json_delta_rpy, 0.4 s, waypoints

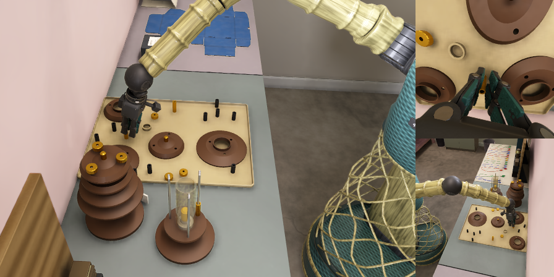R 894 -558 852, 16 -16 -98, 71 70 0, 13. Base. Camera 1189 420 1765, -39 -62 -69, -87 49 5

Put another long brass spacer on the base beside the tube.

{"arm": {"position": {"x": 2.7, "y": 43.3, "z": 101.7}, "rotation": {"roll": 0.3, "pitch": 0.1, "yaw": -7.5}, "grip": 0.08}}
